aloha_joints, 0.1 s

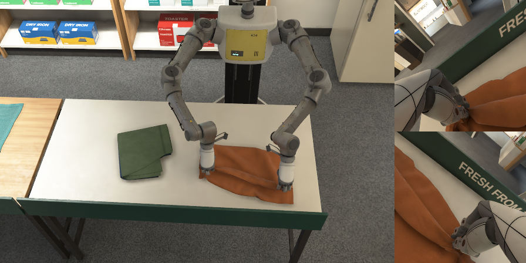R joints 84 41 -83 55 -97 60 -145, 787 -156 46, -21 0 -98, 98 0 -21, 0, tips 17 44 134, 27 54 136, 6 54 135, -11 51 132. L joints 87 37 -97 64 70 -45 60, 877 175 57, 0 0 -100, -100 0 0, 0, tips 17 -42 135, 26 -54 136, 4 -52 134, -11 -51 131. Torso joints 626. Base. Camera 1817 -69 1693, -60 -8 -79, -8 100 -4
[1.513, 0.650, -1.693, 1.113, 1.225, -0.790, 1.043, 0.00, 0.017, -0.042, 0.135, 0.026, -0.054, 0.136, 0.004, -0.052, 0.134, -0.011, -0.051, 0.131, 1.461, 0.709, -1.454, 0.960, -1.688, 1.048, -2.532, 0.00, 0.017, 0.044, 0.134, 0.027, 0.054, 0.136, 0.006, 0.054, 0.135, -0.011, 0.051, 0.132, 0.626, 0.000, 0.000, 0.000]

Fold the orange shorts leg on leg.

[1.502, 0.607, -1.706, 1.034, 1.251, -0.761, 1.007, 0.00, 0.024, -0.089, 0.107, 0.017, -0.027, 0.121, 0.006, -0.041, 0.127, -0.011, -0.051, 0.132, 1.455, 0.684, -1.449, 0.908, -1.670, 1.056, -2.569, 0.00, 0.024, 0.089, 0.107, 0.017, 0.027, 0.121, 0.005, 0.040, 0.128, -0.011, 0.051, 0.132, 0.623, 0.000, 0.000, 0.000]
